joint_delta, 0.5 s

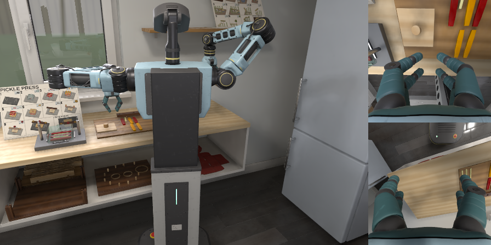R joints -6 137 28 126 -43 76 134, 348 -218 317, 0 0 -100, 0 100 0, 112, tips 19 -66 131, 19 66 131, -19 66 131, -19 -66 131. L joints 107 87 -110 129 -92 88 -32, 358 331 152, -1 2 -100, 28 -96 -2, 26, tips 19 21 131, 19 -21 131, -19 -20 131, -19 21 131. Torso joints 748. Base. Camera -1097 62 656, 92 -9 -38, -10 -100 1

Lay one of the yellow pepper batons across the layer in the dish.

R503499501500502503500500 L431248419435452335687501t500500500i500500500m500500500r500501500 T499 B500500500
